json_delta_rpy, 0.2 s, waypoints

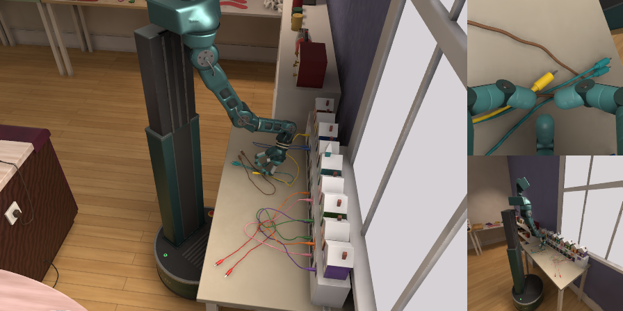R 225 225 47, -48 -30 -83, -81 52 28, 21, tips 0 -19 137, 16 9 136, -17 10 136. Base. Camera 939 -867 1309, -47 57 -67, 77 64 2

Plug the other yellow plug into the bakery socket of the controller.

{"arm": {"position": {"x": -14.7, "y": -11.8, "z": -19.1}, "rotation": {"roll": 0.1, "pitch": 0.0, "yaw": -2.5}, "grip": 0.15, "thumb": {"thumb_x": 0.0, "thumb_y": 0.1, "thumb_z": 0.0}, "index": {"index_x": 0.0, "index_y": -0.1, "index_z": 0.4}, "middle": {"middle_x": -0.4, "middle_y": 0.4, "middle_z": 0.3}}, "base": {"forward": 0.1, "left": 0.0, "turn_left": 0.0}}
